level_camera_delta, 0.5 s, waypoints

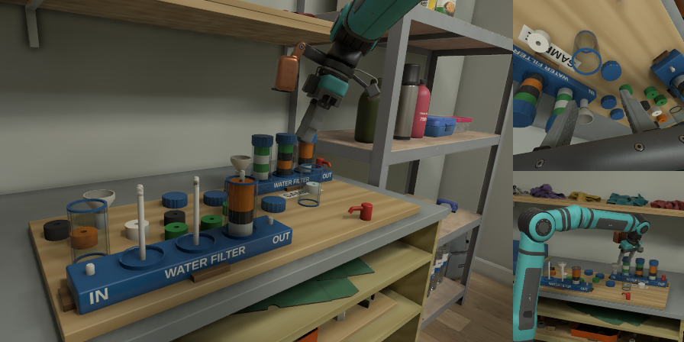R 106 95 700, -37 93 -2, 4 -1 -100, 59. Camera 267, 1 25 97, 100 -5 0

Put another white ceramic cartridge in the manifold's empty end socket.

R549561595500460500500
